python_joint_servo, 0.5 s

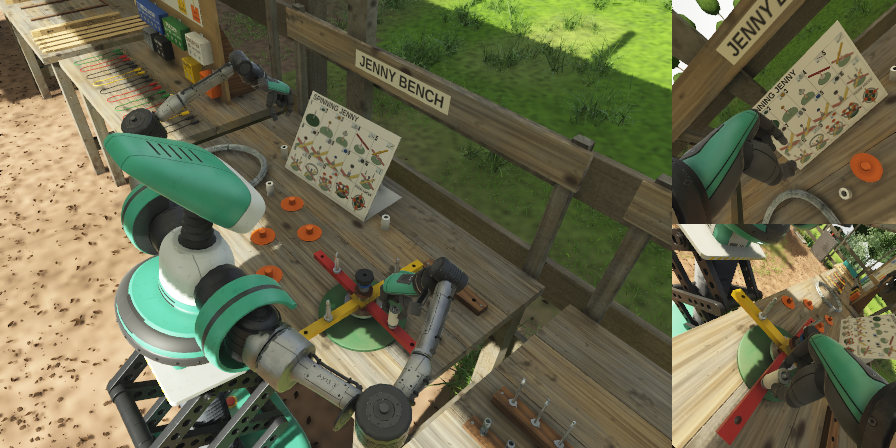R joints 83 77 -64 108 125 -87 -74, 413 -265 132, 1 3 -100, -26 96 2, 11, tips 16 27 125, 15 60 126, 7 45 63, -10 43 56, -22 42 51. L joints 148 74 -114 86 96 -73 6, 560 442 296, 2 1 -100, -100 9 -2, 16, tips 15 -25 124, 15 -68 126, 7 -43 74, -10 -40 66, -21 -39 59. Torso joints 185. Base. Camera -146 -761 1081, 45 59 -67, 79 -61 0
right.servo_j([1.440, 1.352, -1.122, 1.883, 2.184, -1.521, -1.296])
right.gripper.move(0.011)
right.move_thumb(0.016, 0.027, 0.125)
right.move_index(0.015, 0.060, 0.126)
right.move_middle(0.007, 0.045, 0.063)
right.move_ring(-0.010, 0.043, 0.056)
right.move_little(-0.022, 0.042, 0.051)
left.servo_j([2.577, 1.296, -1.990, 1.502, 1.677, -1.279, 0.103])
left.gripper.move(0.016)
left.move_thumb(0.015, -0.025, 0.124)
left.move_index(0.015, -0.068, 0.126)
left.move_middle(0.007, -0.043, 0.074)
left.move_ring(-0.010, -0.040, 0.066)
left.move_little(-0.021, -0.039, 0.059)
torso.move(0.185)
base.move(0.000, 0.000, 0.000)

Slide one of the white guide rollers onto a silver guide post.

right.servo_j([1.422, 1.355, -1.128, 1.888, 2.175, -1.502, -1.309])
right.gripper.move(0.014)
right.move_thumb(0.016, 0.026, 0.124)
right.move_index(0.015, 0.063, 0.126)
right.move_ring(-0.011, 0.043, 0.055)
right.move_little(-0.021, 0.041, 0.051)
left.move_index(0.015, -0.069, 0.125)
left.move_ring(-0.010, -0.041, 0.065)
left.move_little(-0.021, -0.039, 0.060)
base.move(0.000, 0.000, 0.001)
